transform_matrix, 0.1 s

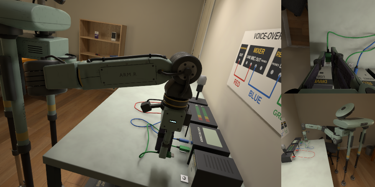R 664 -393 71, 0 1 -100, 19 98 1, 16. Base. Camera 533 -769 381, 10 93 -36, 99 -5 14
matrix: -0.982 0.191 -0.003 0.664 0.191 0.982 0.012 -0.393 0.005 0.011 -1.000 0.071; gripper: 0.016
base: 0.000 0.000 0.000

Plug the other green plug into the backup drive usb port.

matrix: -0.967 0.253 0.002 0.687 0.253 0.967 0.003 -0.417 -0.001 0.004 -1.000 0.060; gripper: 0.000
